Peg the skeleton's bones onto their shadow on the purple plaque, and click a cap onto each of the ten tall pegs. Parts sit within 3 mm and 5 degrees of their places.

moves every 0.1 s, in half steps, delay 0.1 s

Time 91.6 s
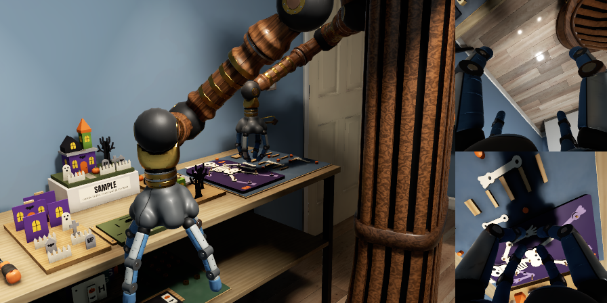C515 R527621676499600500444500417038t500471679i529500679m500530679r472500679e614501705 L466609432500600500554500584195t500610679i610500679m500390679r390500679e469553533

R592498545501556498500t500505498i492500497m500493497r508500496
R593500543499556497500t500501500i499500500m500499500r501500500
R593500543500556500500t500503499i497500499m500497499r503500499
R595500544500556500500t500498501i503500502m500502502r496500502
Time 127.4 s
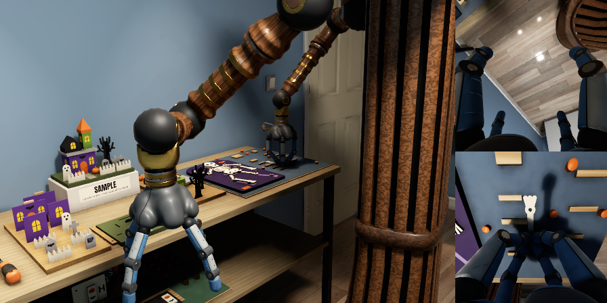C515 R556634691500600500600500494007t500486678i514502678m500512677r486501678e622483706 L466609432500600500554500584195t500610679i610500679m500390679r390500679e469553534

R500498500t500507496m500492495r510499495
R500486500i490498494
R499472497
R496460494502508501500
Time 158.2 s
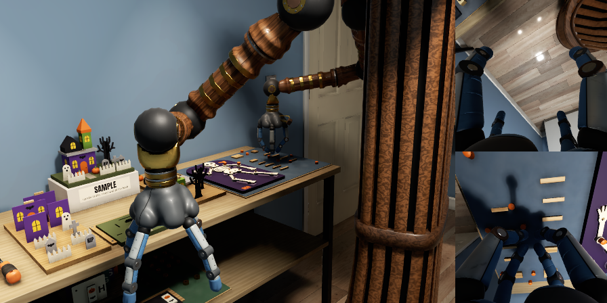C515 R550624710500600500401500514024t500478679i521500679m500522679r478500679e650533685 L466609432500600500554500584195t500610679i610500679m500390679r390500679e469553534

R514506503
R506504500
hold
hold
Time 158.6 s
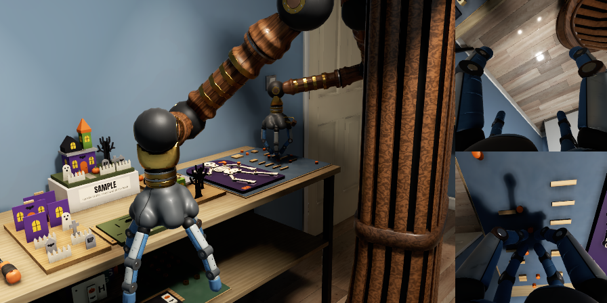C515 R553626711499600499401499513024t500478679i521500679m500522679r478500679e652533685 L466609432500600500554500584195t500610679i610500679m500390679r390500679e469553534

R501498498
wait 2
R505508493
R510518489503500499500
R508526488
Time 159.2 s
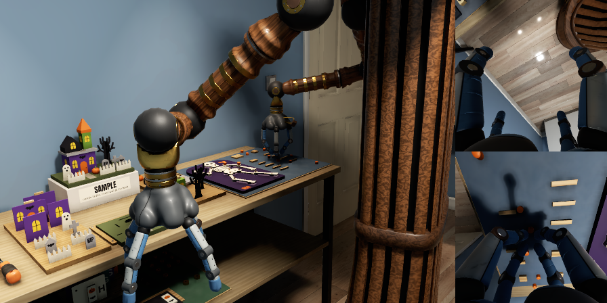C515 R553627711500600500401500513024t500478679i521500679m500522679r478500679e652534684 L466609432500600500554500584195t500610679i610500679m500390679r390500679e469553534

R505528491
R504526495
R501520498
R501512498
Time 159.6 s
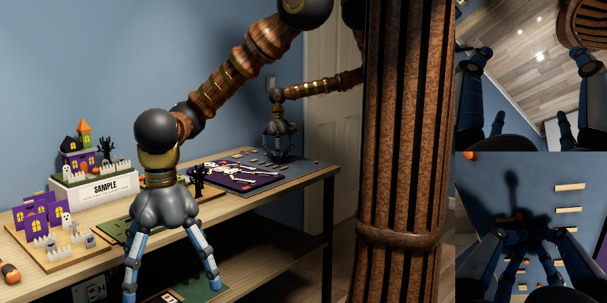C515 R554634710500600500401500513024t500478679i521500679m500522679r478500679e652537682 L466609432500600500554500584195t500610679i610500679m500390679r390500679e469553534

R501506498
Rt500503500i497500500m500497500r503500500
Rt500505500i495500500m500495500r505500500
Rt500505500r506500500
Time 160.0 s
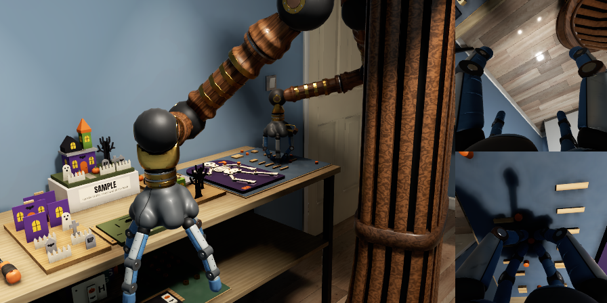C515 R554634710500600501401500513021t500480679i521500679m500521679r478500679e652537682 L466609432500600500554500584195t500610679i610500679m500390679r390500679e469553534

Rt500505500i494500499m500494499r507500499
R503506499t500502499i495500498m500496498r505500498
Rt500505497i490500495m500492496r508500495
Rt500507495i488500493m500488493r511500493
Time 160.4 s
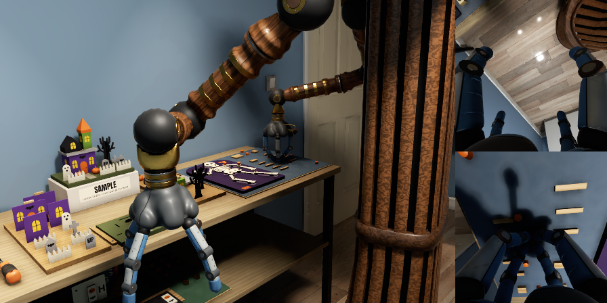C515 R554634709500600500401500513012t500484679i516500679m500516679r484500679e652537682 L466609432500600500554500584195t500610679i610500679m500390679r390500679e469553534

Rt500507496i490500495
Rr509500495
hold
hold
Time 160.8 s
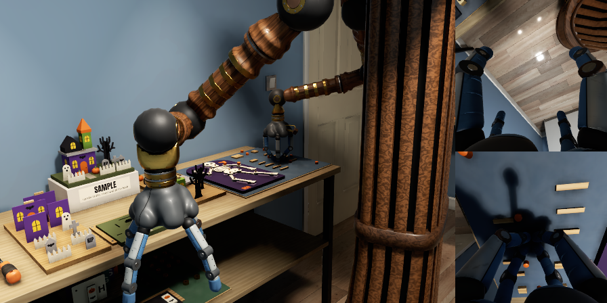C515 R554634710500600500401500513010t500485678i515500678m500515678r485500678e652538682 L466609432500600500554500584195t500610679i610500679m500390679r390500679e469553534

R503490499e497490508
R501474496
R496456488500496500500
R488446474500492500500
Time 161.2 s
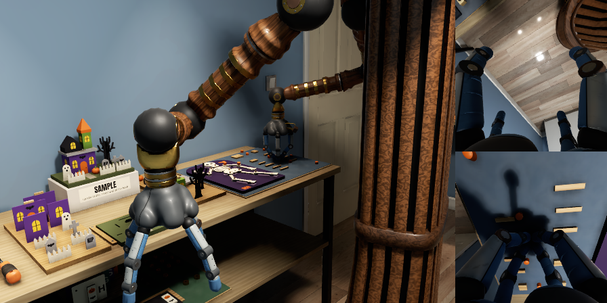C515 R554630709500600500401500512010t500485678i515500678m500515678r485500678e652535683 L466609432500600500554500584195t500610679i610500679m500390679r390500679e469553534

R471450445500486500500
R455460416500478500500
R447478398500472500500e457500519
R442492393498470499500
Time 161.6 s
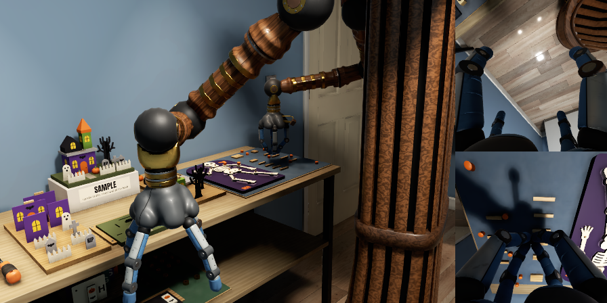C515 R545621693500600501400500497010t500485678i515500678m500515678r485500678e648533686 L466609432500600500554500584195t500610679i610500679m500390679r390500679e469553534

R441500390498470499500i492499496m499489495
R442502393500472500500
R449504399500474500500
R455506410497476501500
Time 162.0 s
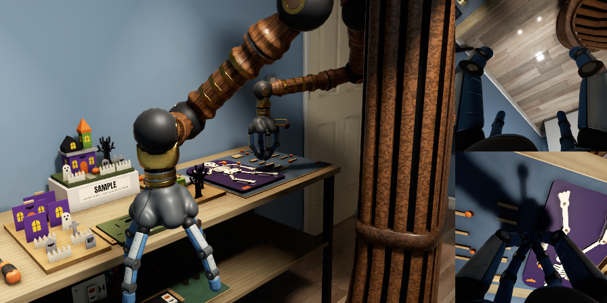C515 R532622670500600501403500476009t500485678i515500678m499514678r485499678e634537689 L466609432500600500554500584195t500610679i610500679m500390679r390500679e469553534

R464508428497480501500
R471508443500484500500
R480508459500490500500e461506503
R487508472500494500500
